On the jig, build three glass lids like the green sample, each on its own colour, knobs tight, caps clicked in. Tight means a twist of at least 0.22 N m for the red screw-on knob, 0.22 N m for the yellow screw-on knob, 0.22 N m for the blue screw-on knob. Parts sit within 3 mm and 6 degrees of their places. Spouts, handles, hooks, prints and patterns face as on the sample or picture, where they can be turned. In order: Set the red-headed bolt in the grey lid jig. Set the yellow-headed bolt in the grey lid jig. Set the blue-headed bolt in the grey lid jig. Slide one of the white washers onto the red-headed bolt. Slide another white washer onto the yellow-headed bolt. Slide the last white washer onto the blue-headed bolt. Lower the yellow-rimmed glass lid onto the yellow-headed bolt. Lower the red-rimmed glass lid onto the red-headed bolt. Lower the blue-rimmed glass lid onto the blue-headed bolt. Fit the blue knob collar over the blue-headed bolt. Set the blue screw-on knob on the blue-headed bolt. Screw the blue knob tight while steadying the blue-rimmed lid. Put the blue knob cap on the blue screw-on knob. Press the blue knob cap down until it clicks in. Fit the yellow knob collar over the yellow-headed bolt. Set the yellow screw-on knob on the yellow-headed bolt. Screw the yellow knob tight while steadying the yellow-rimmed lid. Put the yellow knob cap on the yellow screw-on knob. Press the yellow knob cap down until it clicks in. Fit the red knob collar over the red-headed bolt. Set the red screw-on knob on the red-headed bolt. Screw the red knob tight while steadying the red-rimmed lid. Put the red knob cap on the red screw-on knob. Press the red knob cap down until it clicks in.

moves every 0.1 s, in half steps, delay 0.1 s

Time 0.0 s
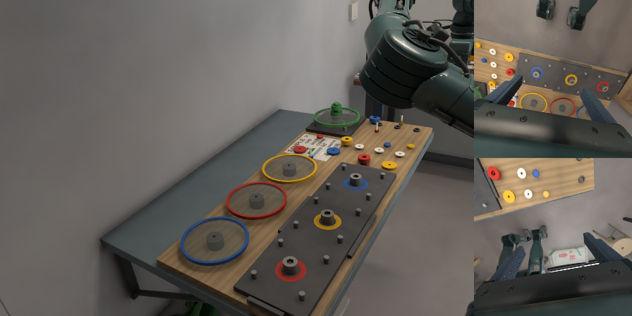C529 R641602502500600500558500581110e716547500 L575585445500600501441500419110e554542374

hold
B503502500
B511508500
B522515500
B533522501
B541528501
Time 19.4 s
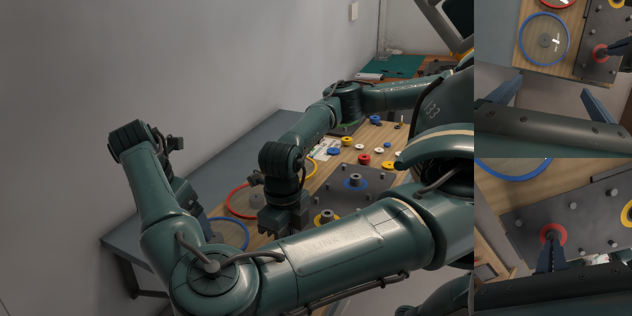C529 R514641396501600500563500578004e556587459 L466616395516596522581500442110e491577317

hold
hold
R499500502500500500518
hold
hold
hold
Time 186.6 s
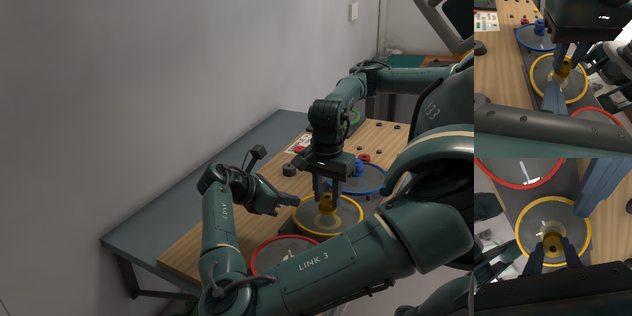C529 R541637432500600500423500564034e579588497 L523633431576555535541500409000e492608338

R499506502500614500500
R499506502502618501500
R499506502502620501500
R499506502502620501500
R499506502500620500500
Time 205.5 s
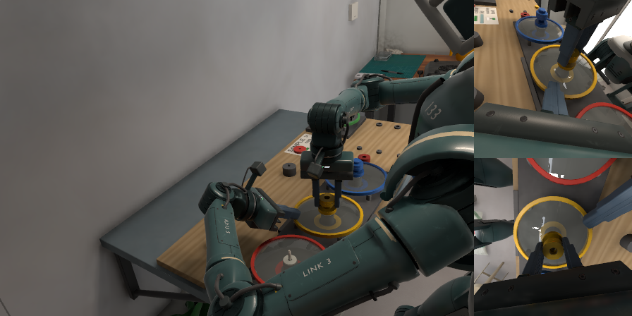C529 R541639432500600500402500522034e580597495 L523642432577552536542501409000e495613338

R499502502
hold
R500502500500474500500
R497502500500430500500
R497500500501398498500e496476505
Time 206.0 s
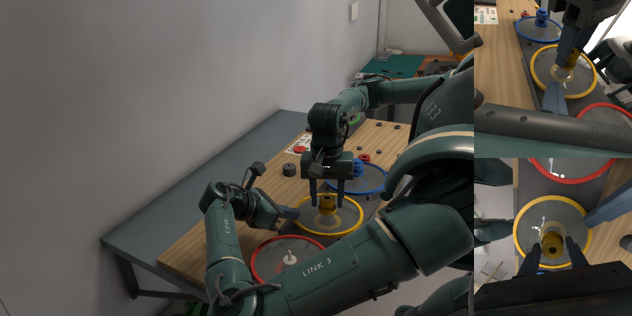C529 R541639432500600500401500516046e580597495 L523642432577552536542501409000e495613338

R497500500501388498500
R499502502498386499500
R499502502498384499500
R499500502500384500500
R498500499500384500500
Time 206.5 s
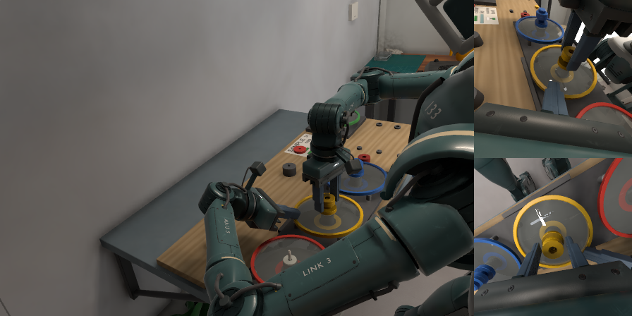C529 R541639432500600500432500427046e580592496 L523642432577552536542501409000e495613338

R497500500501386498500
R497502500500386497500
R497502500500384497500
R499502502500384500500
R499500502500384500500
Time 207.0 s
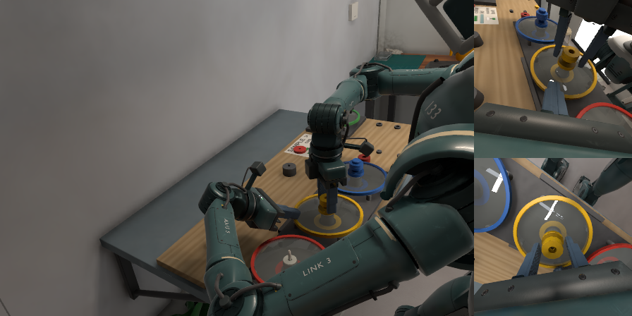C529 R541639432500600501528501404046e579589497 L523642432577552536542501409000e495613338

R499500502498384499500
R497500500500384497500
R497502500501386498500
R497502500500386500500
R499502502498384499500
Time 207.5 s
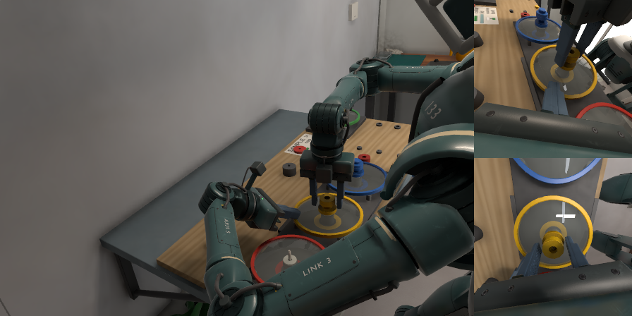C529 R541639432500600501597500476046e579586497 L523642432577552536542501409000e495613338

R499500502500386497500
R497500500501384498500
R497502500500386500500
R499502502498384499500
R499502502500386497500
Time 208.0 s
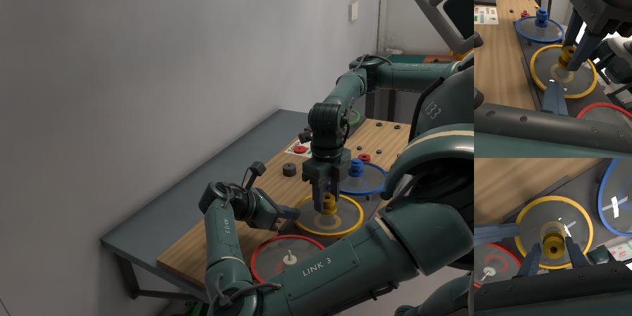C529 R541639432499600501570500572046e579584497 L523642432577552536542501409000e495613338

R497500500501386498500
R497500500500384500500
R497500500500384500500
R499502502501384498500
R499502502501384498500e497484498
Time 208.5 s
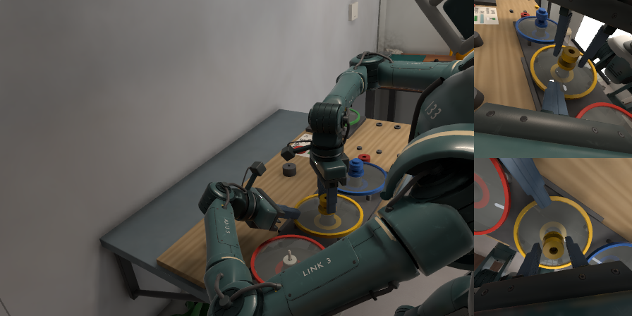C529 R541639432499600500474499597046e579582497 L523642432577552536542501409000e495613338

R497502500500410497500
R497500500498454499500
hold
R499502502500500500500
R499502502
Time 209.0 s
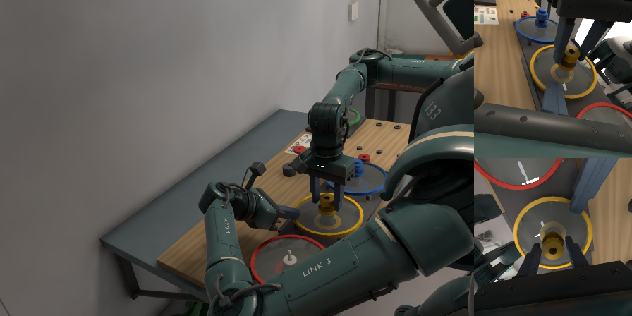C529 R541639432500600500423500563046e579580497 L523642432577552536542501409000e495613338

R499502502500500500460
R499500502500500500460
R497502500500500500460
R497502500500500500465
hold
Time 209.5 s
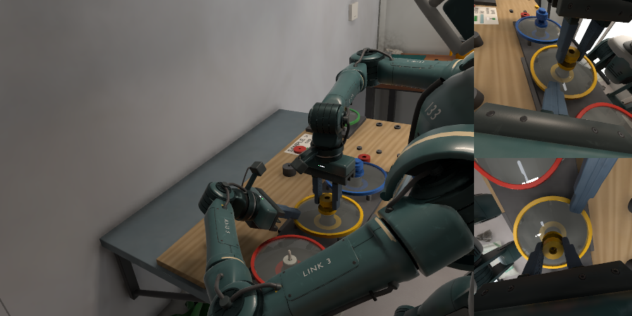C529 R541639432500600501423499563034e579580497 L523642432577552536542501409000e495613338

hold
R497502500500526500500
R497502500500570500500
R497502500500604500500
R497502500499614502500
R497502500499614502500
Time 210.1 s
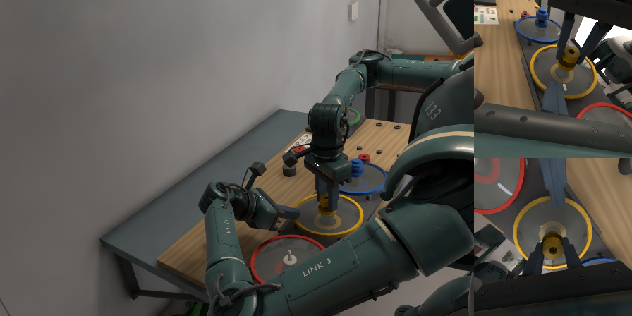C529 R541639432500600501465499594034e579581497 L523642432577552536542501409000e495613338

R499502502499616502500
R497502500499616502500
R497502500499616502500
R497502500499614502500
R497502500499616502500
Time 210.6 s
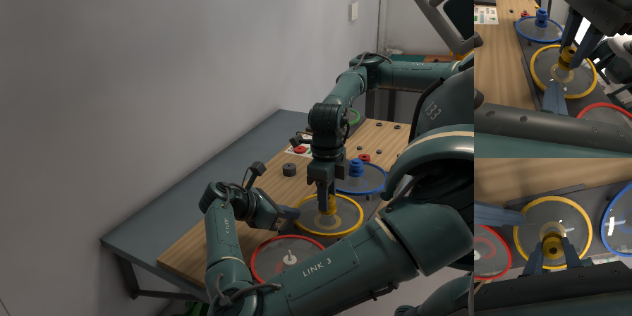C529 R541639432500600501563499578034e579583497 L523642432577552536542501409000e495613338

R497502500499616502500
R497502500499616502500
R497502500499616502500
R496502499499616502500
R496502499499616502500
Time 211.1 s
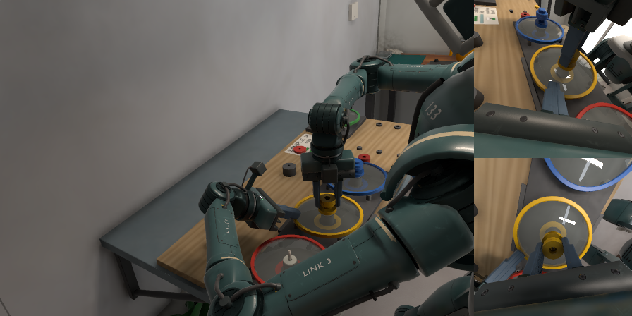C529 R541639432500600501599500485034e579585497 L523642432577552536542501409000e495613338

R496502499500616503500
R496502502500616503500
R496502502500616503500
R496502502499616502500
R496502502502616501500
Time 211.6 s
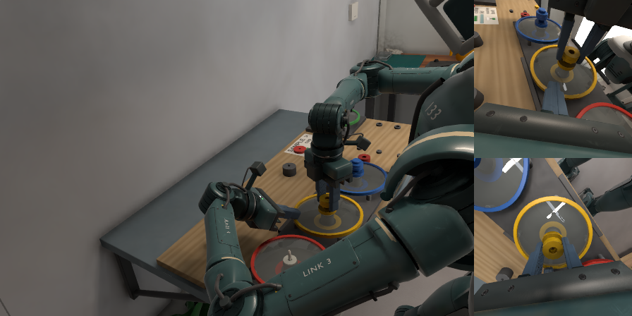C529 R541639432500600500537500407034e580588497 L523642432577552536542501409000e495613338

R496502502502616501500
R496502502502616501500
R496502502500616500500
R498504503500618500500
R498504503502618501500
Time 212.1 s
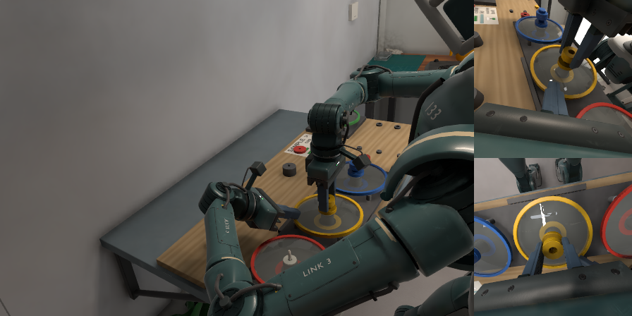C529 R541639432500600500439500421034e580591496 L523642432577552536542501409000e495613338

R498504503502616501500
R498504503500614500500
R499504502500614500500
R499504502500590500500
R497504500500548500500
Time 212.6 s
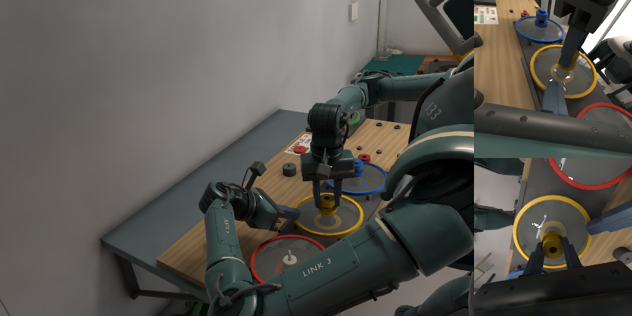C529 R541639432500600501401500511033e580595496 L523642432577552536542501409000e495613338

hold
hold
hold
R497502500500498500513
hold
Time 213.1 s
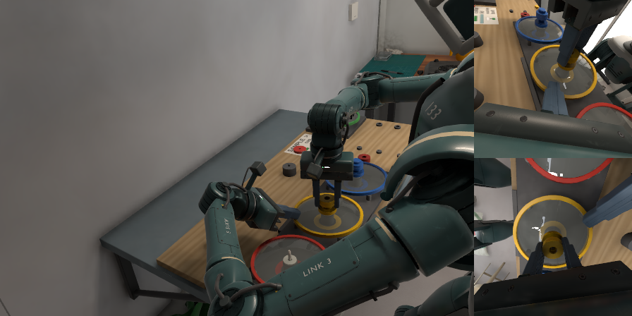C529 R541639432500600501403500523034e580596496 L523642432577552536542501409000e495613338

hold
hold
R499502502500476500500
R499502502500432500500
R499502502498398499500
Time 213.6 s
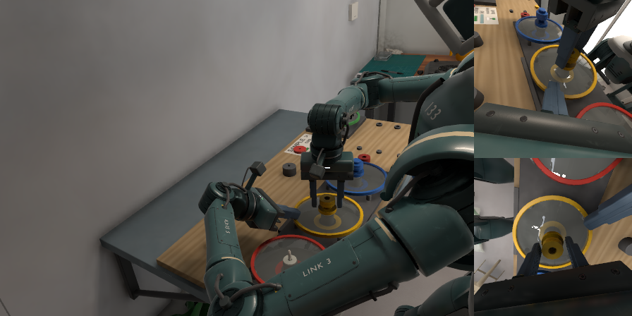C529 R541640432500600501401500511046e580595496 L523642432577552536542501409000e495613338

R497500500498384499500
R497500500500384500500
R497502500501384498500
R499502502500384497500
R499500502498384499500
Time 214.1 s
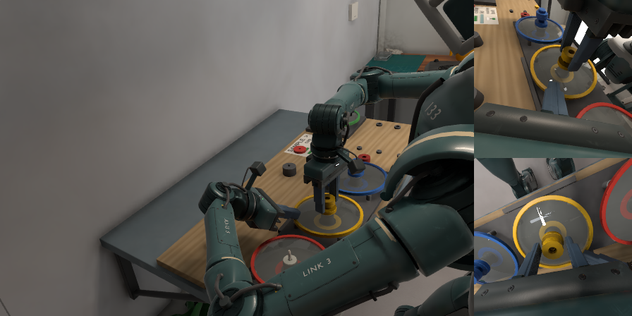C529 R541640432500600501439501421046e580592496 L523642432577552536542501409000e495613338

R499500502500384500500
R497502500500384500500
R497502500500384497500
R497502500500384497500
R498500499500384500500
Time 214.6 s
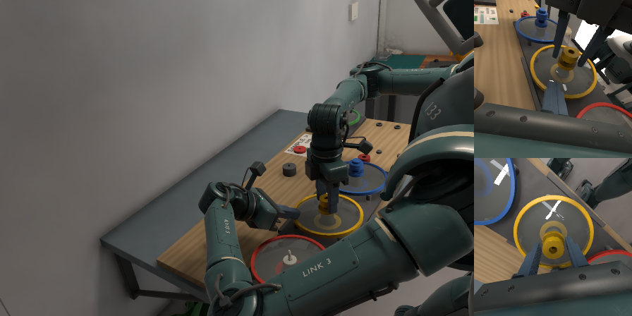C529 R541640432500600501538501408046e580589497 L523642432577552536542501409000e495613338

R500500500500384500500
R499500502498384499500
R496502502500384497500
R496502502501384498500
R498502499500384500500
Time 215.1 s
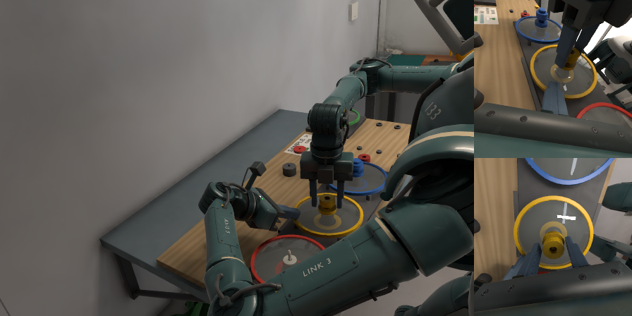C529 R541640432500600501599500486046e579586497 L523642432577552536542501409000e495613338

R500500500498384499500
R499500502500384497500
R498500503501384498500
R497502500500382500500
R497502500498384499500e498486499
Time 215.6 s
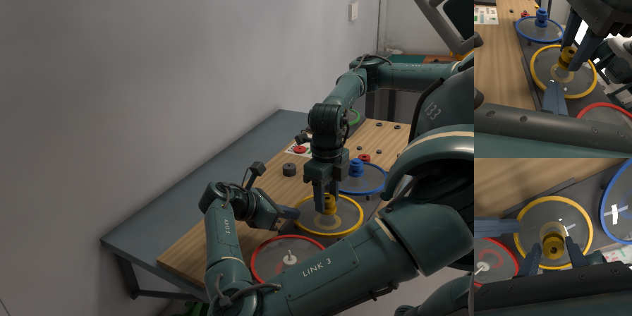C529 R541639432500600501562500579046e579584497 L523642432577552536542501409000e495613338

R497502500500384497500
R499500502501384498500
R500502500500384500500
R499502502500384500500
R497502500501384498500
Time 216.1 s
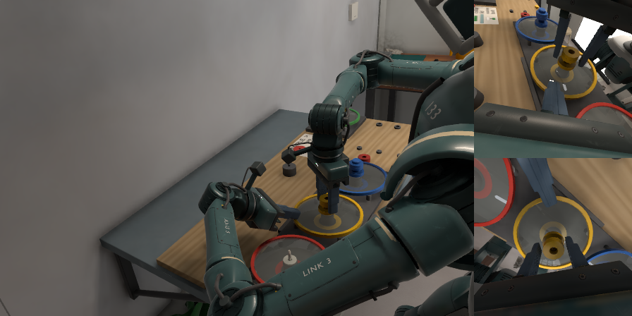C529 R541640432499600500463499593046e579582497 L523642432577552536542501409000e495613338

R497500500501408498500
R497500500498452499500
R499500502498486499500
R499502502
hold
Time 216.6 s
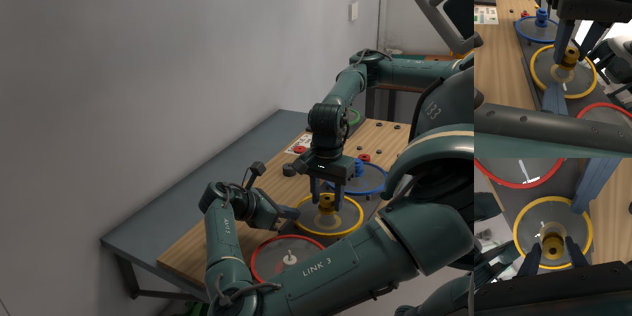C529 R541640432500600500421500561046e579581497 L523642432577552536542501409000e495613338

R497502500500502500460
R499502502500500500460
R499500502500500500460
R499500502500500500464
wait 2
R499500502500526500500
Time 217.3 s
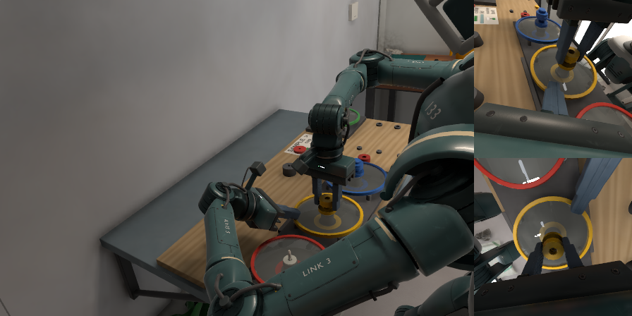C529 R541640432499600500421499562035e579581497 L523642432577552536542501409000e495613338

R499502502500570500500
R499502502500602500500
R499502502500614500500
R499502502500616500500
R497502500498616499500
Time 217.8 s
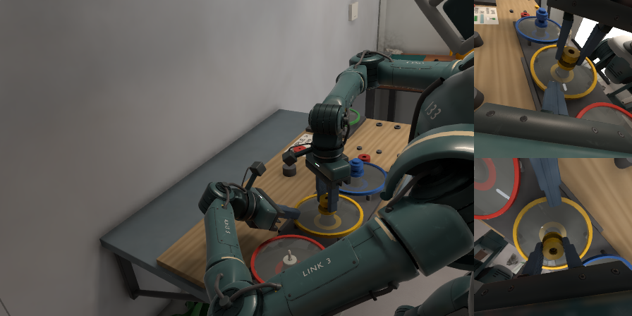C529 R541640432499600501473499596035e579582497 L523642432577552536542501409000e495613338

R497502500500616500500
R498502499499616502500
R498502499499616502500
R497502500499616502500
R497502500499618502500
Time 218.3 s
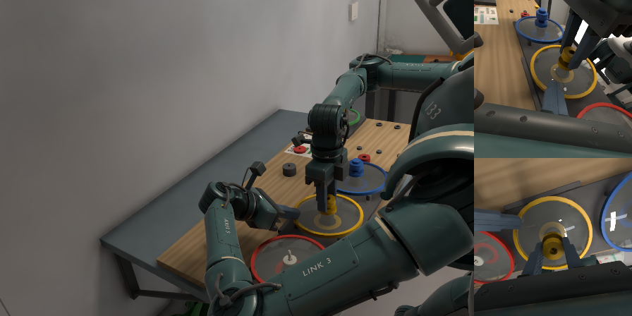C529 R541640432500600501569499572035e579584497 L523642432577552536542501409000e495613338

R497502500500616503500
R496502499500616503500
R496502499500616503500
R496502499500616503500
R496502499500618503500
